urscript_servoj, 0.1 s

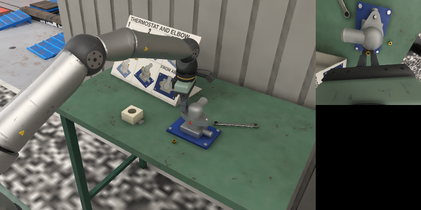R joints 8 55 -7 56 6 70 61, 710 -133 96, 0 0 -100, -97 -26 0, 12. Torso joints 528. Base. Camera -43 -569 704, 66 49 -57, 59 -81 0
servoj([0.1365, 0.9560, -0.1300, 0.9690, 0.1116, 1.2201, 1.0581])
rq_move(228)
set_torso([0.528])
set_base([0.000, 0.000, 0.0000])

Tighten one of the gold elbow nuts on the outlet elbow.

servoj([0.0889, 0.9625, -0.2353, 0.9704, 0.2024, 1.2266, 1.5302])
rq_move(239)
set_base([0.000, 0.000, -0.0001])
